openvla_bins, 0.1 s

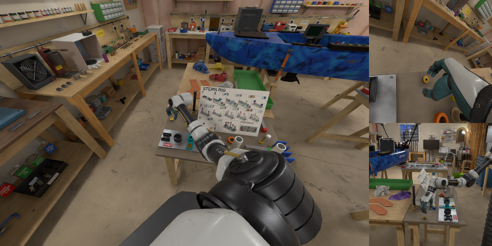R -87 -49 890, -4 69 72, -70 -53 48, 42, tips 15 18 124, 24 76 125, 6 75 126, -10 40 66, -22 39 60. Base. Head -41 47. Camera 1546, 0 -68 -73

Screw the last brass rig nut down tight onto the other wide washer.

126 127 132 127 132 132 111 128 128 128 128 128 128 128 128 128 128 128 128 128 128 128 128 128 128 128 128
